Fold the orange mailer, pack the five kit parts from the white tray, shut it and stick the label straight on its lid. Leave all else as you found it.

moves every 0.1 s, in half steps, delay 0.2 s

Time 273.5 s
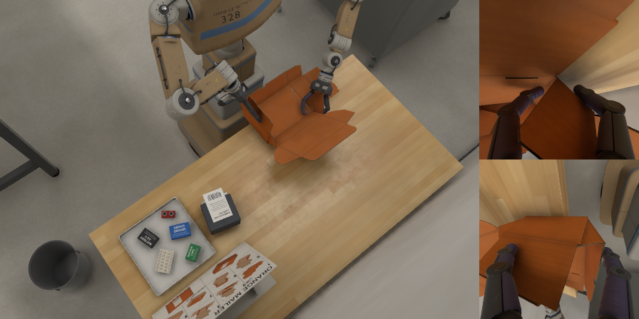C570 R524880445549586486461536585126t500426646i500575646e461803410 L588897449473562426589488457046t500531646i500469647e618817542

R513496482500494500500i500497501 L518516494
Rt500499500 L513516498501496493500t500499500
R501498498
hold
Rt500501500 Lt500498500i500506501
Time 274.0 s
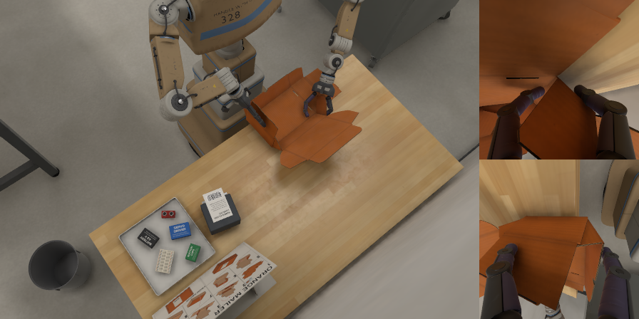C570 R526879442549586487458536583126t500425646i500573647e457802409 L590897448476562425591487460046t500532646i500469646e618817542

hold
Ri500499500
R499498502
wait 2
R477498512508492491500i500500501 L509516502t500501500i500504500
R456496518514484483500i500501500 L510514501t500504501i500500501
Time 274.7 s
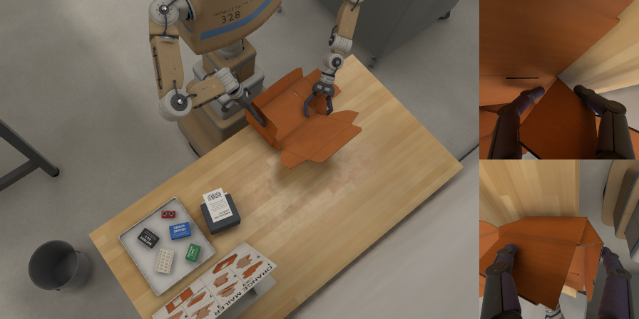C570 R526879442549586487458536583126t500425646i500573647e457802409 L590897448476562425591487460045t500531646i500469647e618817542

R442496506522486477500t500502501 L510514501t500505501
R443496490529490475500 L511514499t500507500i500498501
R444500479531492474500 L513514500i500497501
R447508476529492475500 L513514500i500496501
R449516477525494477500 L513514500t500503500i500495501
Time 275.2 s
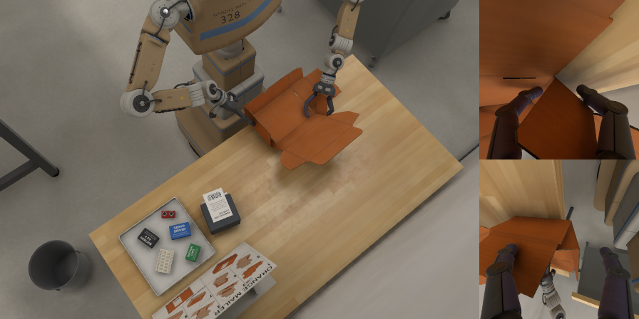C570 R513879442564576510456526586126t500426646i500574647e420803414 L591897447476562425591487460057t500538646i500465646e618817541

R450524481520496480500t500499500 L511512502t500505500i500493501
R450530481514498483500 L506500505i500494501
R459528483509500487500 L499486510501500496500t500505500i500492501
R474518493505500491500 L494486513500506497500t500504500i500492500
R489504501 L492490512501510498500t500505500i500493500
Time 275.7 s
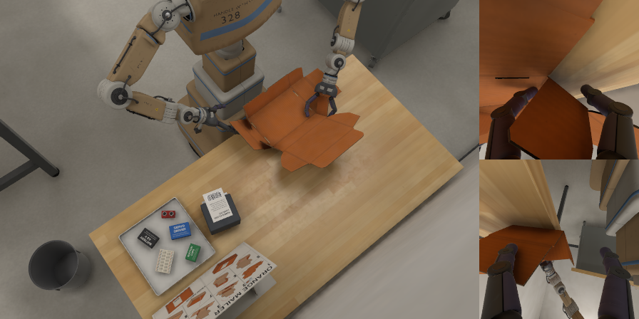C570 R500886436575561524457519588126t500425646i500574647e408802420 L593896447477563426591486460071t500544646i500456647e619816542

R497498503 L490496512502512501500t500504500i500498499
L489498509502512501500t500506500i500497500
L491498511502514501500t500504500
L491498511502514501500t500505500i500495500
L491498511502514501500
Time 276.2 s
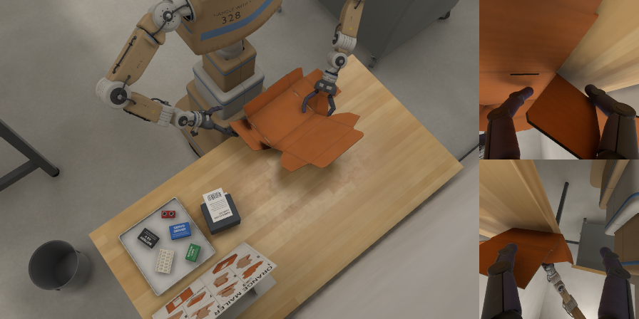C570 R499887436576560525457519588126t500425646i500574647e407802421 L590895450468564430585487449086t500552646i500449647e620814542

L488498511502512501500t500505500i500495500
L488498511502512501500t500505500
L489498509500514503500t500506500i500496500
L489498509500514503500i500496500
L491500511502512501500t500504500i500495500
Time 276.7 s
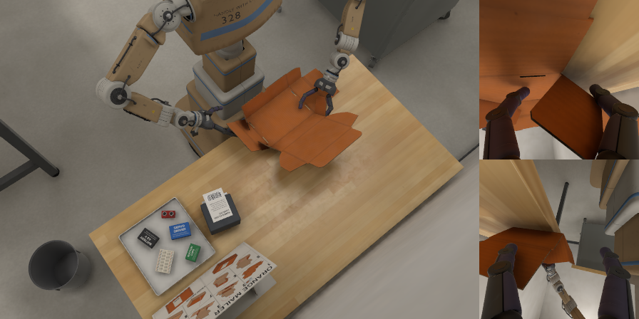C570 R499887436576560525457519588126t500425646i500574647e407802421 L587895452460564435579489440098t500558646i500444647e620812541

L491500511502512501500t500504500i500495500
L491500511502512501500i500495500
L492506509498508499500t500503500
L495514506497504497500t500501500
L496520505495502496500
